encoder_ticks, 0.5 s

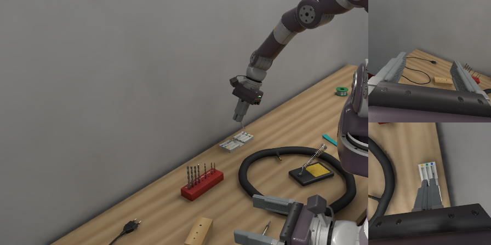R joints 17 48 59 35 -141 -35 -125, 553 -258 120, 26 30 -92, 94 -28 18, 3. L joints 102 64 32 119 -96 -81 149, 247 367 252, 100 5 -7, 5 -100 7, 94. Torso joints 916. Camera 13 945 796, 48 -75 -46, -86 -51 -7
2246,2592,2721,2444,446,1653,631,3,3211,2773,2408,3405,959,1124,3746,94,916

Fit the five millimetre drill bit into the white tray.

2245,2619,2713,2434,443,1669,633,0,3211,2773,2409,3405,960,1123,3746,94,916
